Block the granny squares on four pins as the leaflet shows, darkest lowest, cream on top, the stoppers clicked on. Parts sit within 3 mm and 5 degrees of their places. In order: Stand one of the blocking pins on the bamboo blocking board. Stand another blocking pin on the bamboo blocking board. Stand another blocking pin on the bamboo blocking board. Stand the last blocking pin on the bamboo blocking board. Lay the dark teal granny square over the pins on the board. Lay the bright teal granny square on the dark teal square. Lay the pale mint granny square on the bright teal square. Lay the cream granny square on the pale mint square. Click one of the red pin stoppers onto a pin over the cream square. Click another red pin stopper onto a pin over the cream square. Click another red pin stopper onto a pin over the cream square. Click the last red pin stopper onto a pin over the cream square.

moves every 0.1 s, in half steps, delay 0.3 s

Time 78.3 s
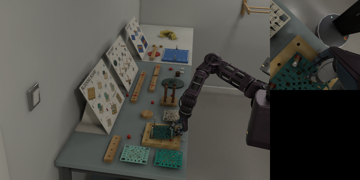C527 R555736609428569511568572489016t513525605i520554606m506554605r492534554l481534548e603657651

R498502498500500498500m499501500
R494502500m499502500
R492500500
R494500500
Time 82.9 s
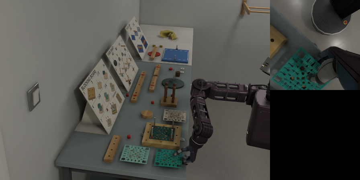C527 R556739558414549514548587492020t512523605i520555606m505556605r492534555l481534549e584677614

R502496500502500508500
hold
R500498500
hold
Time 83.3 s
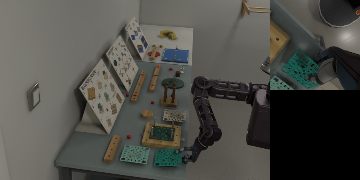C527 R556736558406532515532595495020t512523605i520555606m505556605r492534555l481534549e584672609

hold
R502498498t500507500i500494500m500495500l501499501
R502496498
Rt500507499i500494500m500495500
R500496500t500507499i500494499m500495500
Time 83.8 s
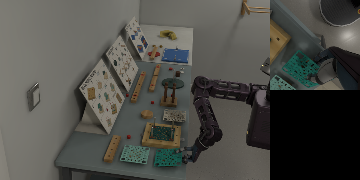C527 R556736558406531515531595495020t512523605i520555606m505556605r492534555l481534549e584671609

Ri500494500m500495500
Rt500504500i500494500m500495500
Rt500501500i500499500m500499500
Rt501506497i499498498m500498498r500500499l500500499
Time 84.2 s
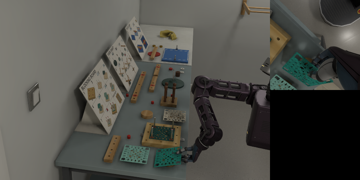C527 R556736558406531515531595495008t513530605i520549606m505551605r492534555l482533550e584671609

Rt502512495i499497497m499497497r500500497l500500498
Rt502513495i499495497m499495497
Rt501511496l501500498
R502500500i498494498r500500498l501501498
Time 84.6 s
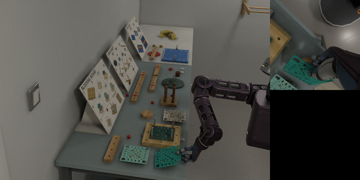C527 R556735558406531515531595495003t512532605i520546606m506548605r492534555l482533550e584671609

Rr500500498
Rr500500498l500500498
hold
Rr500500498l500500498
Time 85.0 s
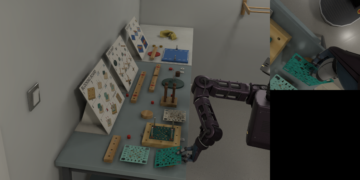C527 R556735558406531515531595495001t513533604i520546605m505548605r492534552l482533547e584671609

hold
R500490500
R500474500r500501498l500501499
R502448500500500504500e508454500
R502424500500502508500e514428499
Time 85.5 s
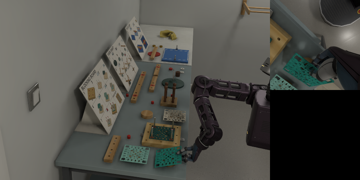C527 R556735558406531515531595495001t512533604i519547605m505548605r492534549l482534544e584671609

R501412516499502512500e521418511
R500412540501502514500e526424537
R497430570501502516500e531436560
R496458594499502518500e541434568
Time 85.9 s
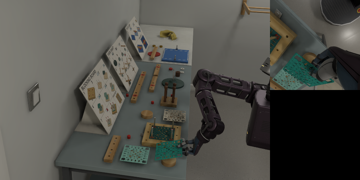C527 R556723559405528515527596495001t512533604i519547605m505548605r492535548l482535544e585663609

R495482608499502516500e547436568
R495494614501502514500e546458576
R495502612501502512500
R495510612501502512500
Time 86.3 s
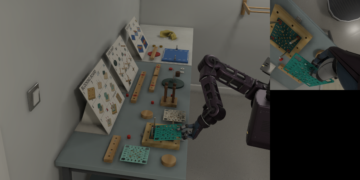C527 R556712571403518516518598495001t512533604i519547605m505548605r492535548l482535544e592648620

R495524606499502514500
R496540592499502516500
R497548566501502514500
R500546534502502508500
